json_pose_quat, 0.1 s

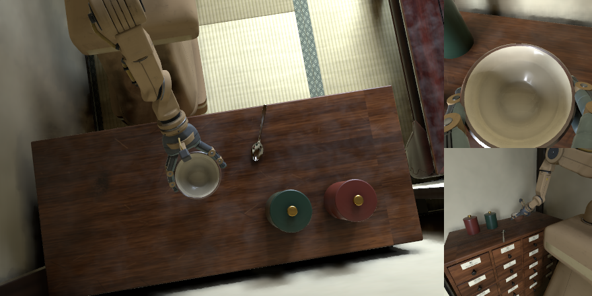R 503 125 81, 76 21 -61, 27 -96 0, 97, tips 0 -60 124, 10 54 123, -10 49 124. Camera 568 162 1118, -11 3 -99, 16 99 1
{"arm": {"position": [0.503, 0.125, 0.081], "rotation": [0.060, -0.889, -0.119, -0.438], "gripper": 0.097, "thumb": [0.000, -0.060, 0.124], "index": [0.010, 0.054, 0.123], "middle": [-0.010, 0.049, 0.124]}}

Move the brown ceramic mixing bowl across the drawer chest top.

{"arm": {"position": [0.485, 0.157, 0.073], "rotation": [0.079, -0.883, -0.158, -0.435], "gripper": 0.082, "thumb": [0.000, -0.049, 0.127], "index": [0.010, 0.043, 0.125], "middle": [-0.010, 0.039, 0.125]}}
